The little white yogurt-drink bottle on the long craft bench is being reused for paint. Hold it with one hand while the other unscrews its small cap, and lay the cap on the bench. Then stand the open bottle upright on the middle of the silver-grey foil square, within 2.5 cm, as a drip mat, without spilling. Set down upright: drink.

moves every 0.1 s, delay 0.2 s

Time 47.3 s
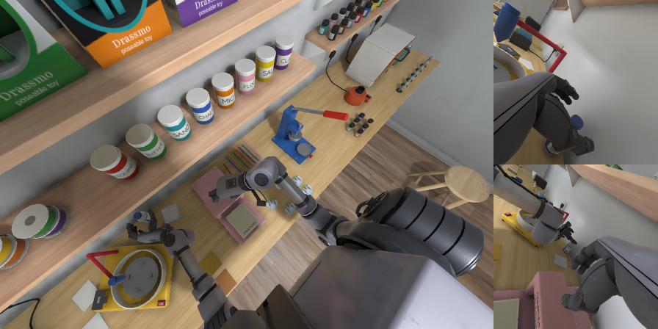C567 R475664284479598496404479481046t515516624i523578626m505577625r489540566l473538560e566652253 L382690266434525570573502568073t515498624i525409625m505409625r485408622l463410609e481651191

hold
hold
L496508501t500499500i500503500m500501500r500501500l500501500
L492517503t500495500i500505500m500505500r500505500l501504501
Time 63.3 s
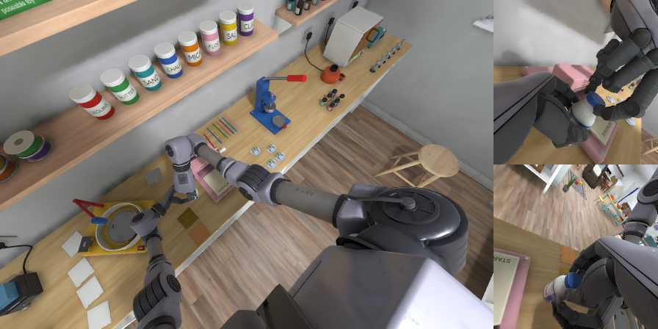C567 R442680298482598496526501403025t514526624i522566625m505567625r488543556l472540550e510620288 L438691297586547520522502402037t515481624i523428625m505429625r487432622l466425609e445632213

R500500501500501500500t501511497i500494498m500495498
Rt500501500i500499500m500499500
R500499500500501500500t500499500i500501500m500501500
R500499500500501500500t500499500
R500499500500502500500t500499500i500501500m500501500 L500500500500499500500
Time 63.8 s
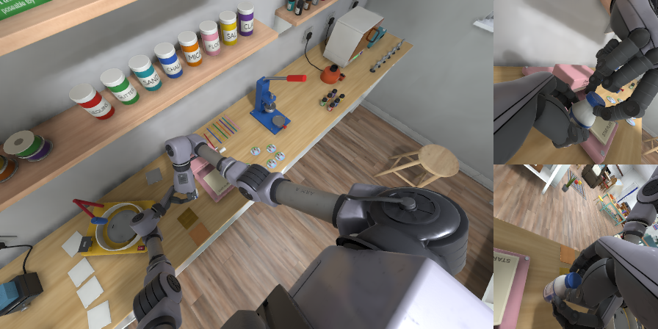C567 R442680298481598496525501403027t515526624i522567625m505567625r488543556l472540550e510620288 L438691297586547520522502402037t515481624i523428625m505429625r487432622l466425609e445632212

R500500500499504500500 L500500500501498501500
R500500500498510500500t500495500i500505500m500504500 L501501499501495501500
R501500500496519499500t500494500i501509500m500507500r500498504l500499504 L501501498502491500500
R501500500494528499500i501507500r500497506l501498506 L502500497503486500500
